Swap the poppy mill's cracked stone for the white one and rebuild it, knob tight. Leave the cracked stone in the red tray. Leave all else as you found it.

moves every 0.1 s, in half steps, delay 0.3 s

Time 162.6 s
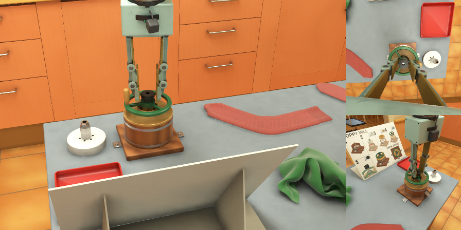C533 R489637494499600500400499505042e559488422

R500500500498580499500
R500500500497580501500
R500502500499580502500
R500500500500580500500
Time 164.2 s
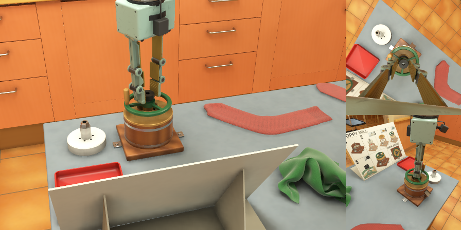C533 R489637494499600501579500561042e559488422

R500500500500578500500
R500500500500580500500
R500500500500580500500
R500500500499580502500
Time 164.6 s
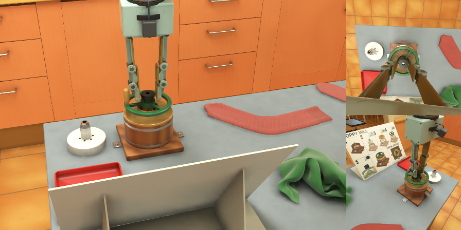C533 R489637494500600500600500505042e559489422

R500500500499580502500
R502500501500580500500
R500500500500578500500
R498500499500578500500
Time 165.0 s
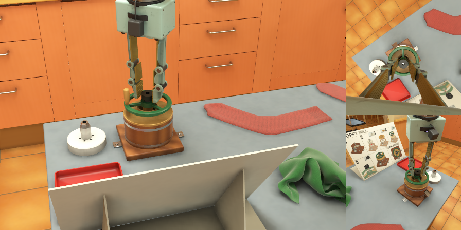C533 R489637494499600500585501447042e559488422

R500500500500580500500
R500502500500562500480
R500500500500530500500
hold
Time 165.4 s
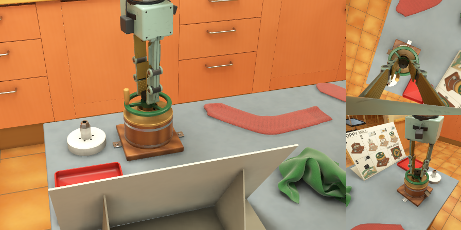C533 R489637494500600501539501408042e559488422

hold
hold
hold
hold
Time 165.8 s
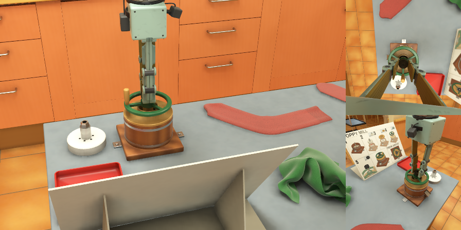C533 R489637494500600501519501402034e559489422

hold
R500500500500466500500
R500500500500432500500
R500500500500420500500
R500500500500420500500
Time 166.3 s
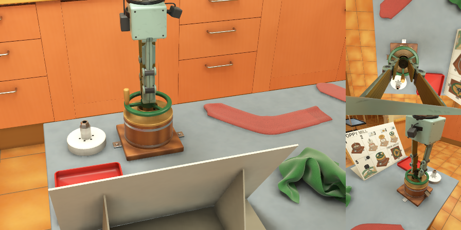C533 R489637494500600501529501404034e559489422

R500500500500420500500
R500500500500420500500
R500500500500420500500
R500500500500422500500
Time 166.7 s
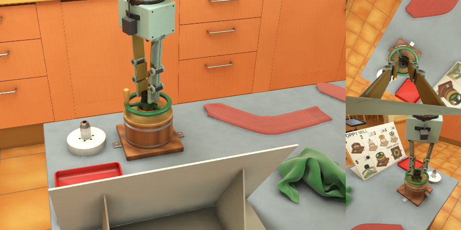C533 R489637494499600500578501438034e559489422

R500500500503420499500
R500500500503420499500
R500500500500420500500
R500500500500420500500
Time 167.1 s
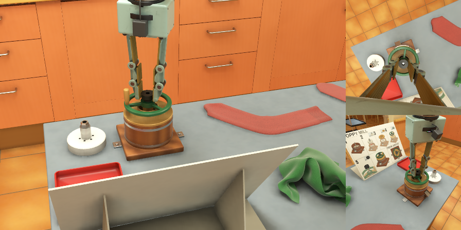C533 R489637494500600500600501494034e559489422

R500500500500420500500
R500500500502420501500
R500500500500420500500
R500500500503420499500
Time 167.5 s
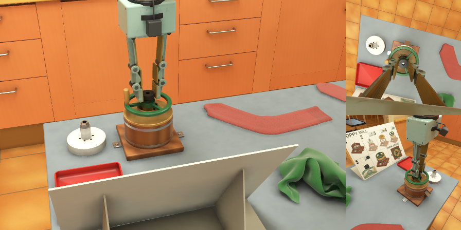C533 R489637494499600500585500552034e559489422

R500500500503420499500
R500500500502422501500
R500500500501422498500
R500500500503420499500
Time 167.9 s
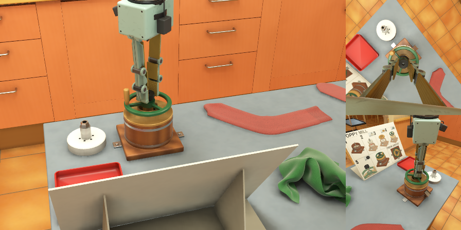C533 R489637494499600500540500592034e559488422

R500500500503420499500
R500500500502420501500
R500500500502420501500
R500500500502420501500
